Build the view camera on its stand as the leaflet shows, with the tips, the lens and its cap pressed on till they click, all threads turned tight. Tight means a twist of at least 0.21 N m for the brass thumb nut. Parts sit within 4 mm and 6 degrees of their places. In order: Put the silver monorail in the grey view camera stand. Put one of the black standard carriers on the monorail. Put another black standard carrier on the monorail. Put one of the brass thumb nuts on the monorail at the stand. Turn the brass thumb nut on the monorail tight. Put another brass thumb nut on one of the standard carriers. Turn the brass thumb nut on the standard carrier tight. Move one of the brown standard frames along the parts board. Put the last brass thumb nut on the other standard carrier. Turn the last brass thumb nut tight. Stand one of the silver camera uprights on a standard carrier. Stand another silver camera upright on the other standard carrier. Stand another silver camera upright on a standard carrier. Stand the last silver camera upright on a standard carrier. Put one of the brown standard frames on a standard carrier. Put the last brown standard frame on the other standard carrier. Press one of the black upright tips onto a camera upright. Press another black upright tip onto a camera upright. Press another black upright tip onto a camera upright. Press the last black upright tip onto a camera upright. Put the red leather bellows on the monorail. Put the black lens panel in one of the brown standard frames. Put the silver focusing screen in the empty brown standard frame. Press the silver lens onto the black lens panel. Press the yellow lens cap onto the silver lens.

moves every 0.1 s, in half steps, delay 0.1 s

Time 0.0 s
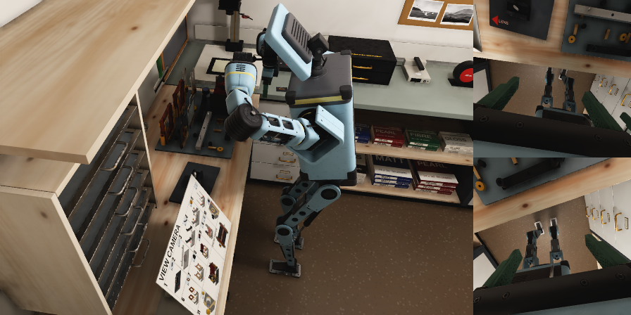C542 R542725621500600500522501598110e545695694 L509710554499600500522500598110e511668478

hold
L499486492500500502500
L498466478501500506500
L495458454502500512500
L493464428503500518500
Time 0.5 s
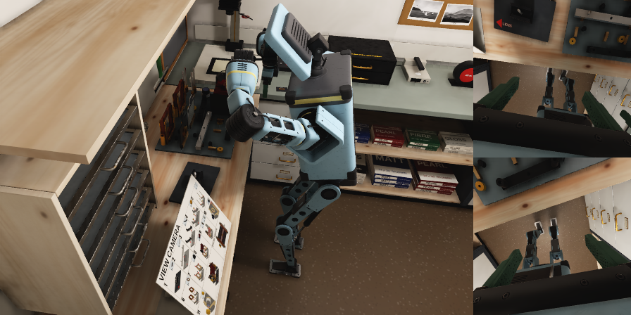C542 R542725621500600500522501598110e545695694 L508704549495600501522500598110e514667474

L489476410504500520500
L490486404504500520500
L491498410503500518500e554538421
L491508418503500516500e555542426
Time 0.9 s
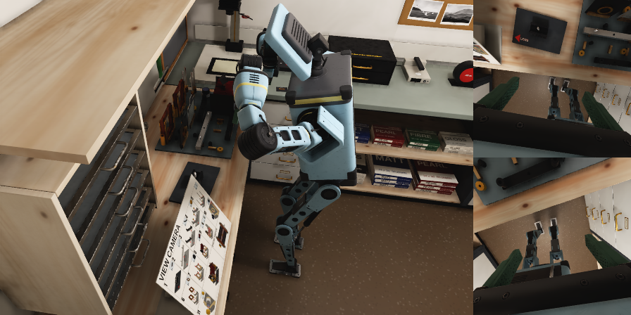C542 R542725621500600500522501598110e545695694 L506701529480598504522500598110e525674455

L492516436502500512500e546540442
L495524454501500508500
L497522474
hold
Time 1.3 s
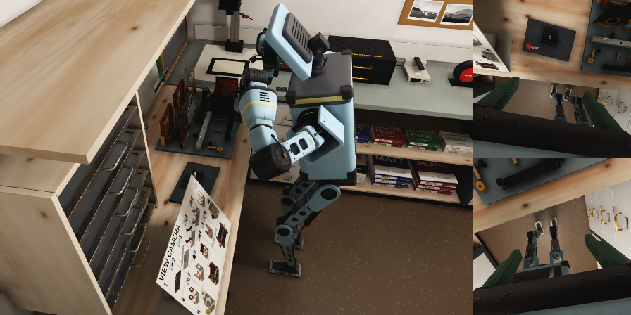C542 R542725621500600500522500598110e546695694 L505705518474596506522500598110e533682446

hold
L500500502
R500500500500500500460
R483496497500488500460e500492498
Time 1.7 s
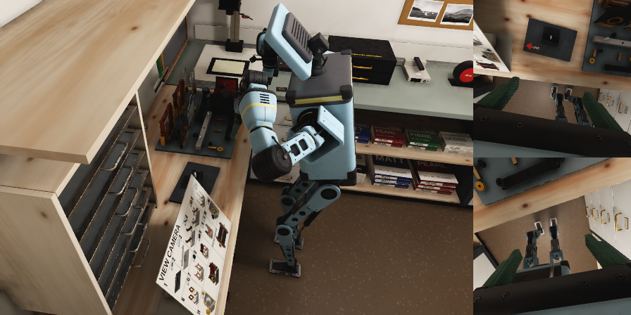C542 R542725621500600500522501598110e546695694 L505705519474596505522500598110e533682446

R458488496500468500460e499478494
R433492492500450500460e496472491
R415506490500438500463e493472487
R402520490500434500500e488478480
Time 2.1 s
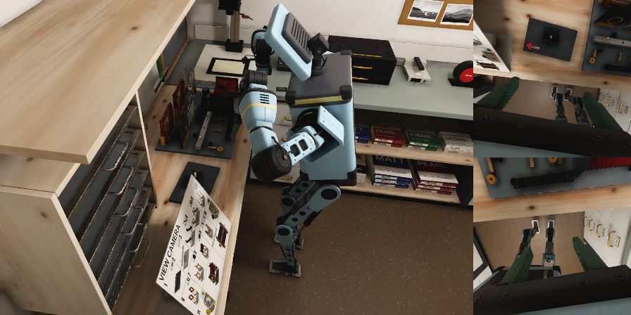C542 R528725619500600500488500599056e545689692 L505705518474596505522500598110e533682446

R398528489500434502500e477502476
R396536489500438502500e465524466
R398542489500440502500e463534464
R398544489500442502500e464534460
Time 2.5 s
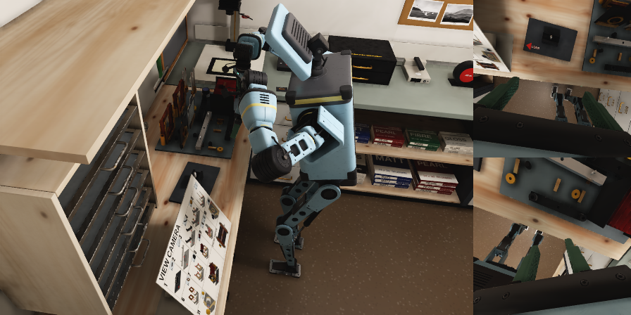C542 R506732617500600500444500583045e538693685 L505705518474596505522500598110e533682446

R402546488500444502500e465530456
R404552488500444502500e469528457
R406558487500442502500
R408562489500442502500
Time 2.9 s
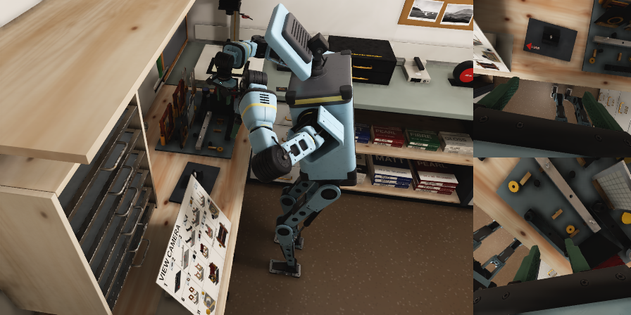C542 R485743615500600500415500552045e531699675 L505705518474596505522500598110e533682446

R413568490500444502500
R425574490500452502500
R439576491500462502500
R458570494500476502500
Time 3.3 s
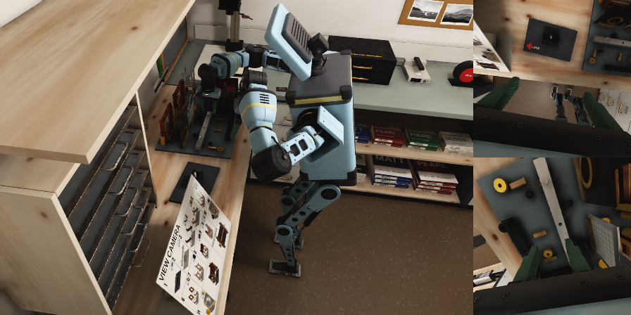C542 R469758613500600500402500518045e526707664 L505705518474596505522500598110e533682446

R477560496498488502500
R491540498
R498518498500498500500
hold
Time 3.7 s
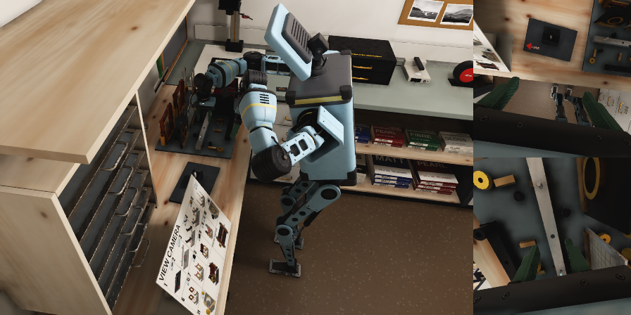C542 R465767613499600500401499512045e525712662 L505705519474596505522500598110e533682446

hold
R500504500
R498522502
R497542505
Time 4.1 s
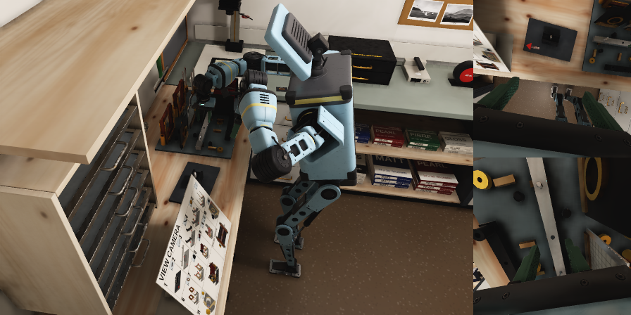C542 R465769613500600500401500512045e525713661 L505705518474596505522500598110e533682446

R498548502498502498500
R500546500
R500538500500500500500
R500530500
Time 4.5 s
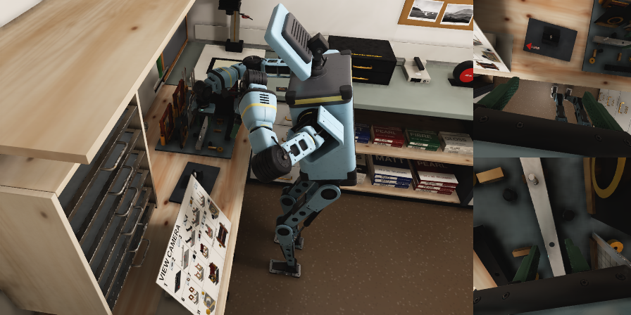C542 R465779613500600499401500513045e526718661 L505705518474596505522500598110e533682446

R500516500
hold
R500500500
hold
R500500500500500500460
R500500500500500500460
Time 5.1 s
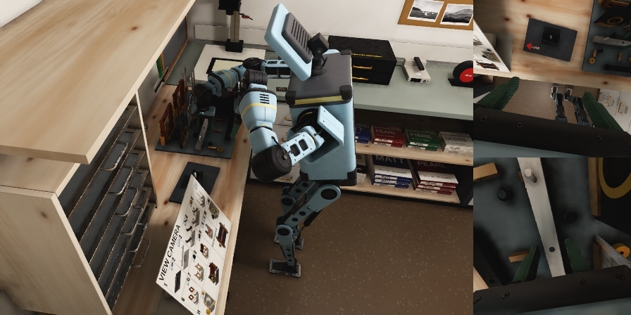C542 R465781613500600499401500513044e526720660 L505705518474596505522500598110e533682446

R500500500500500500462
hold
R500496500
R500484500
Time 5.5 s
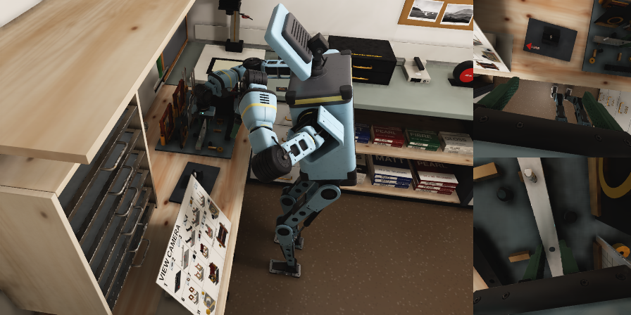C542 R465781613500600499401500513025e526720660 L505705518474596505522500598110e533682446

R500468500
R500452500
R500442498500504500500
R499428496500510500500
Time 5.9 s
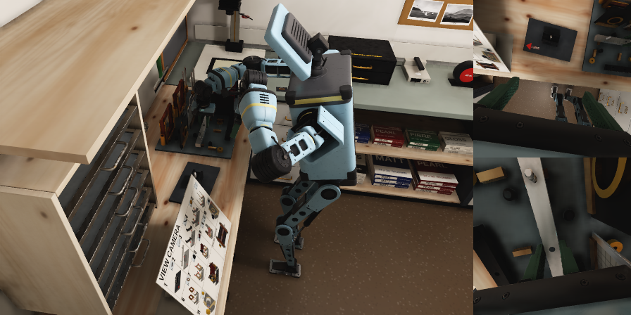C542 R465774613500600499401500513025e525715661 L505705519474596505522500598110e533682446

R499418494500514500500e496454499
R498414490500516500500e495450493
R500414488500518500500
R500426488500514500500
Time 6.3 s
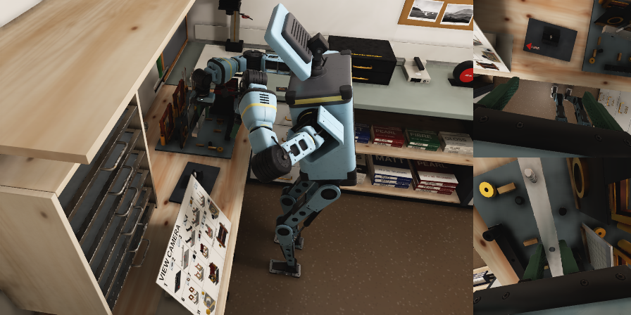C542 R465756612500600499403500524025e524706660 L505705519474596505522500598110e533682446

R498442490500510500500
R499468494500506500500
hold
hold
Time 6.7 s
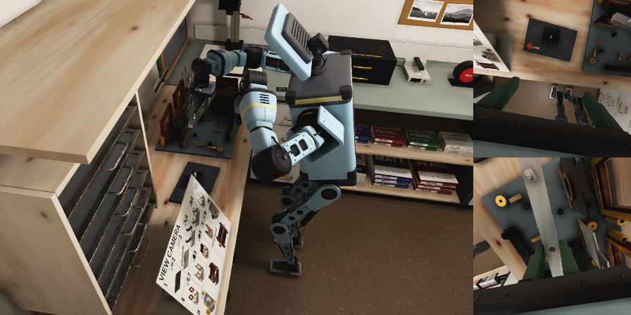C542 R465746610500600499405500531025e524702658 L505705518474596505522500598110e533682446

R500498498
B500503502
R500498500 B499508506
B498514511
B497519516
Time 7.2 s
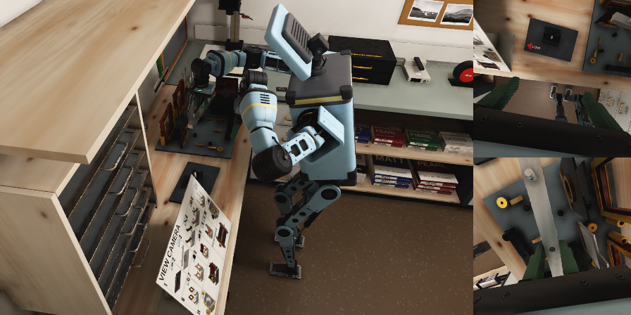C542 R464746607500600499404500529025e522702654 L506705516474596505521501598110e535682442

B496524519
B495528522
B495531525
B494533527
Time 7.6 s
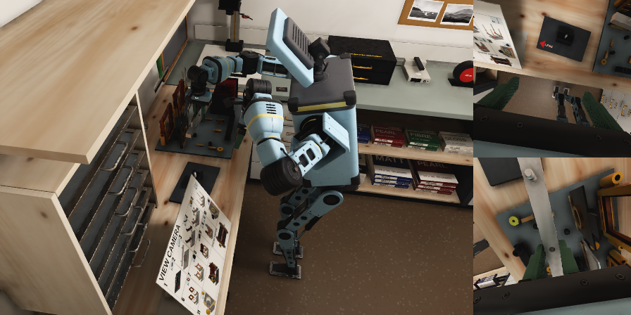C542 R462746590500600499403500524025e518702642 L508705501474596504515500599110e540682430

B494535528
B494536528
B494535528
B494533527
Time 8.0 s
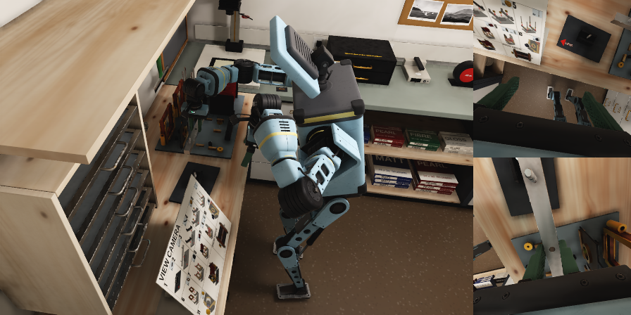C542 R461746559500600499401500515025e511702613 L515705475474596501506500600110e555682405

B495531525
B496528522
B496525520
B497520517
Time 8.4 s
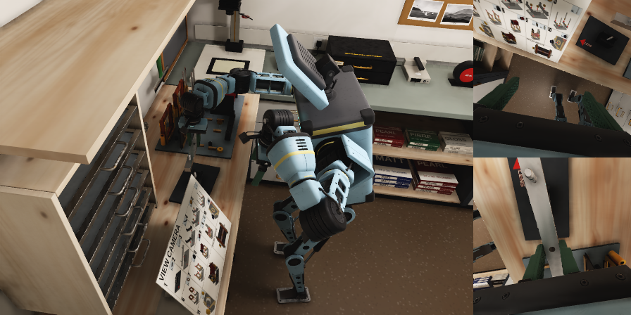C542 R461746537500600500400500508025e508702598 L521705457474596500499500600110e564682393

B498515512
B498510507
hold
hold
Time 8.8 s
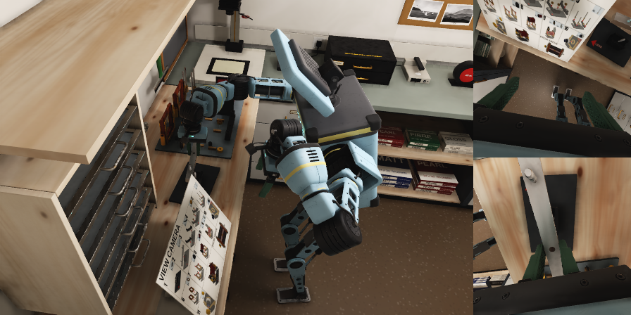C542 R463746524500600500400500504025e507702587 L526705447474596499495500600110e571682384

hold
hold
hold
hold
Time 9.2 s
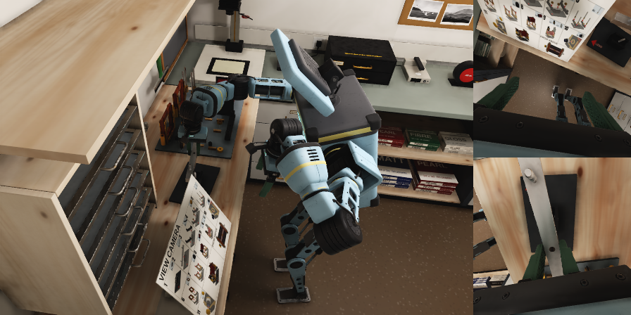C542 R462746525500600499400500505025e507702587 L525705448474596498495500600110e571682385

hold
hold
R500518494500508500500
R503540488500514500500
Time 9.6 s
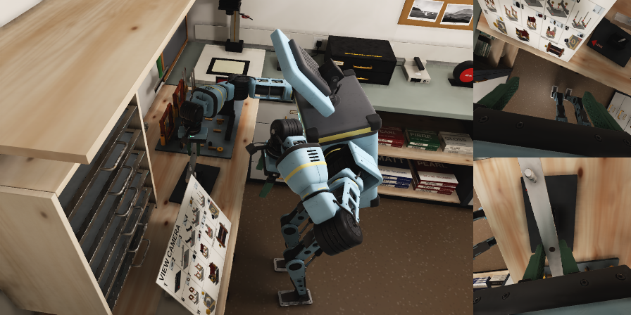C542 R463746525500600499400500504025e507702587 L525705447474596498495500600110e571682385

R503552488500518500500
R501550492500520500500
R502546494500516500500
R502536496500512500500
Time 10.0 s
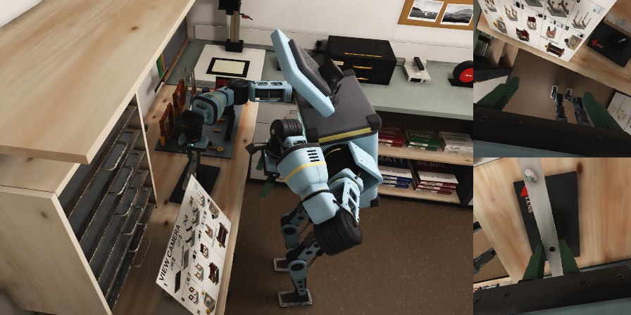C542 R463757523500600499402500518025e507708586 L525705447474596499495500600110e571682384

R500518498
R500506500500502500500
hold
hold
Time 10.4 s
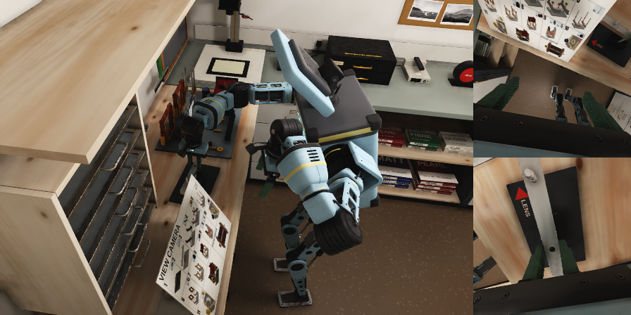C542 R463762522500600499403500523025e507711585 L525705447474596499495500600110e571682385

R498510500
R498522498
R500526498
R500520500
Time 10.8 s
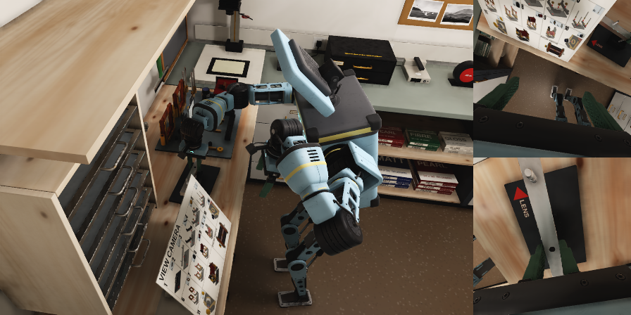C542 R463765522500600500403500523025e507713585 L525705447474596499495500600110e571682385

R500512500
hold
hold
R502514500
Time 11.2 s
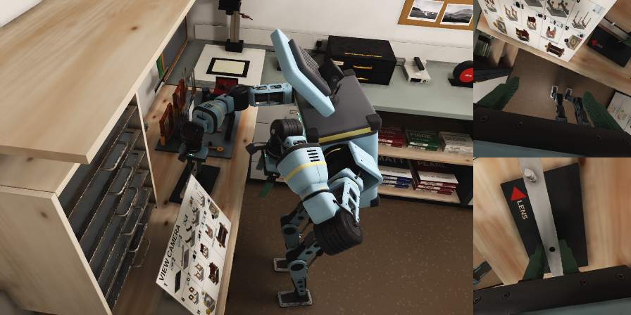C542 R463768522500600499403500523025e507714585 L525705447474596499495500600110e571682385

R502526500502500498500
R500528500e500508494
R500522502e500504498
R500516502
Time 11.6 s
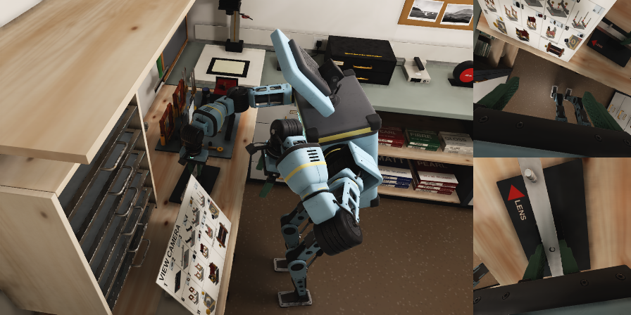C542 R463773522501600500403501523025e507716584 L525705447474596499495500600110e571682384

R502512502
hold
hold
R500504502500502500520
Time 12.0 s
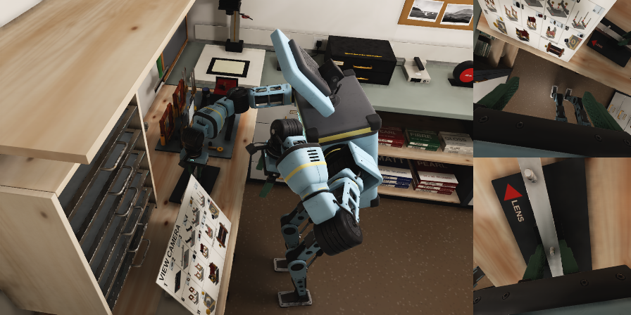C542 R463775522501600500403501523025e508717584 L525705447474596499495500600110e571682385

hold
R502502500
hold
R500496498
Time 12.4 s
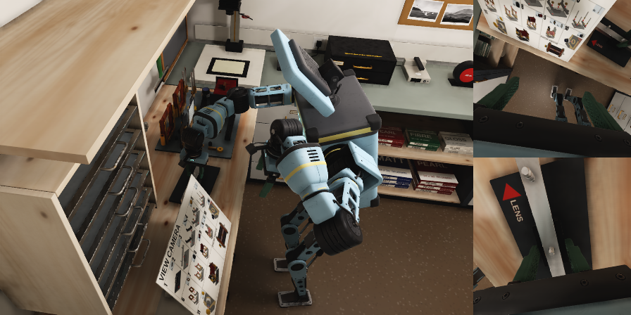C542 R463776522501600500403501524045e508717584 L525705448474596498495500600110e571682385

R500482500
R500462500
R500444496496500498500
R505434486490500495500
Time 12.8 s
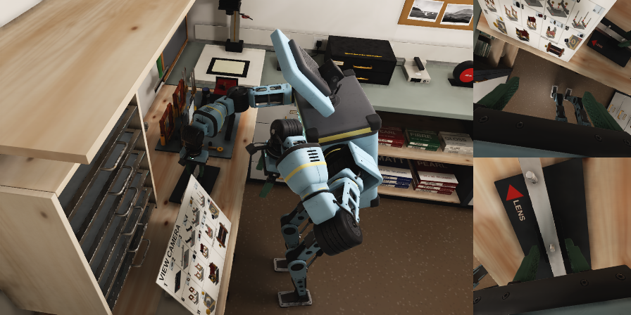C542 R463770522501600500403501524045e507714585 L526705447474596499495500600110e571682385

R515424463475502488500
R525424438459504481500e500488504
R531434416452506478500e500502496
R536446405448506476500e501520486
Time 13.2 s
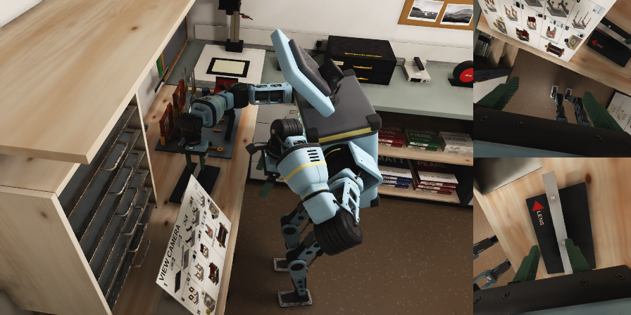C542 R467754512511597477404516524045e507711585 L526705447474596499495500600110e571682385

R540464395448506474500e504536480
R541474393450506474500e508546475
R538490401454504478500e510552471
R533500412461504483500e512548471
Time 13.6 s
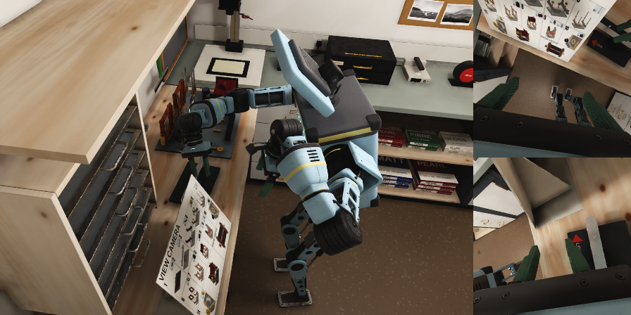C542 R474747492524581446410539518045e508718581 L526705447474596498495500600110e571682385

R525514434477502488500
R520522451489500493500
R510512475
hold
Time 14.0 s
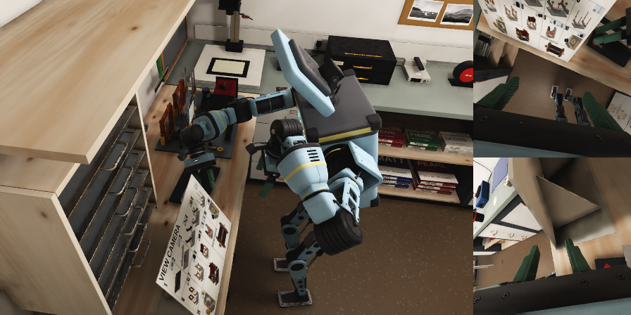C542 R480749476531566431414551510045e510726573 L526705447474596498495500600110e571682385

hold
R500502502
R500502500
hold
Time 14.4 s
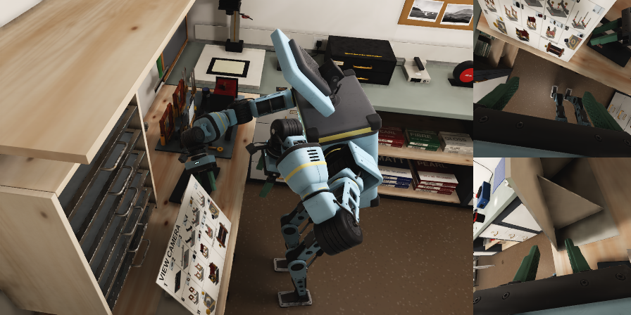C542 R480750476530566431414550511045e511726574 L526705447474596498495500600110e571682385

R500502500
hold
hold
hold
R507512487
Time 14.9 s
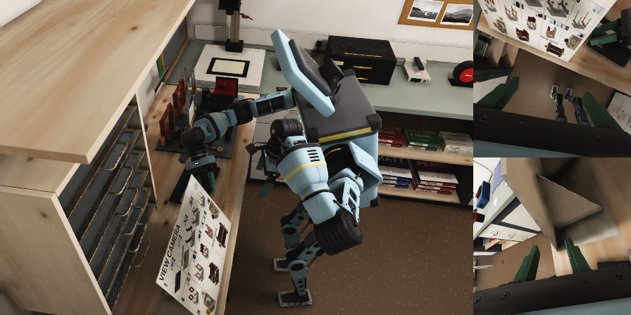C542 R480750476530566431414550511045e511726574 L526705447474596499495500600110e571682385

R512526471
R517534465
R514530469
R512526473
